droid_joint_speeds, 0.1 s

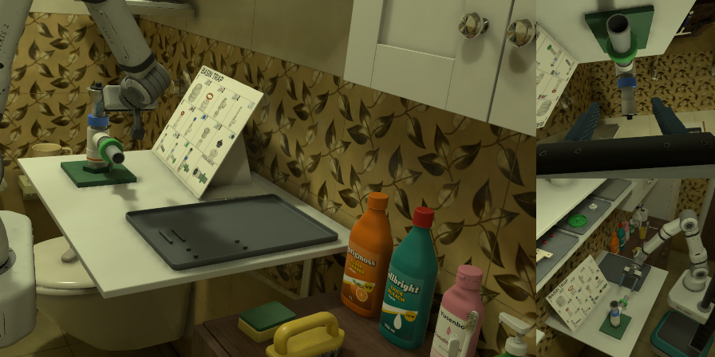R joints -33 16 128 92 54 42, 364 411 210, -13 88 -45, -99 -14 1, 73. Torso joints 549. Base. Camera 159 -966 525, 38 87 -31, 93 -37 9

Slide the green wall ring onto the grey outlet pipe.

done
